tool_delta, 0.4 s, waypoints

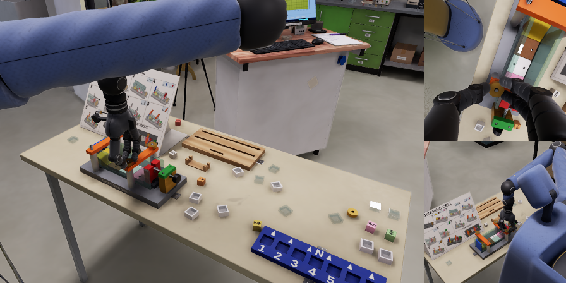R -261 594 832, 1 100 2, 27 -2 96, 18, tips 0 -21 176, 15 17 177, -15 22 178. Base. Camera 727, 1 53 85, 100 -2 0

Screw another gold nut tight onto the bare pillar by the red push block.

R498499499500500498502t500498500i500501500m500501500 B500500500
